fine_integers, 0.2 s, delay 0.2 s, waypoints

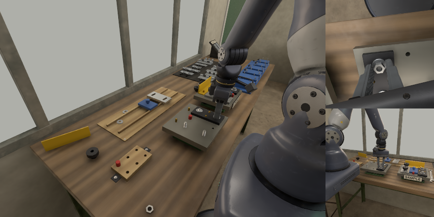R 283 -203 82, 0 0 -100, -16 99 0, 24. Base. Camera 157 352 438, 48 -69 -54, -81 -58 2
28339,-20283,8180,2584,-31303,-22,2405,0,0,0

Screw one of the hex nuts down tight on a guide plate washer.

28355,-20340,8135,16552,-26747,-91,2404,13,-3,-4
